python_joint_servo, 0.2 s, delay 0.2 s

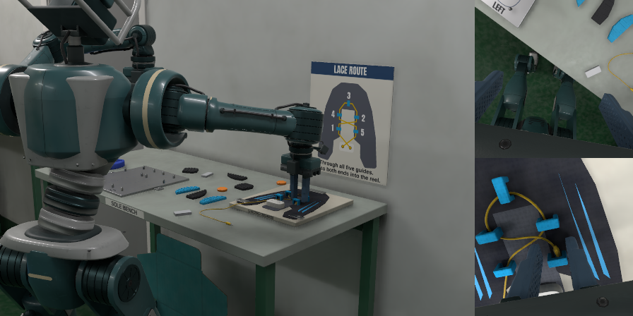R joints 72 68 -83 87 -96 80 -138, 463 -434 38, 0 1 -100, -40 -92 -1, 28. L joints 112 17 -84 104 -67 96 -91, 352 5 288, 0 0 -100, 0 -100 0, 110. Torso joints 417. Base. Camera -1119 -823 544, 91 34 -23, 35 -94 0
right.servo_j([1.251, 1.191, -1.448, 1.511, -1.673, 1.388, -2.412])
right.gripper.move(0.028)
left.servo_j([1.949, 0.302, -1.471, 1.817, -1.166, 1.680, -1.585])
left.gripper.move(0.110)
torso.move(0.417)
base.move(0.000, 0.000, 0.000)

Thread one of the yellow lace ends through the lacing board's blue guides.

right.servo_j([1.239, 1.228, -1.449, 1.583, -1.680, 1.378, -2.375])
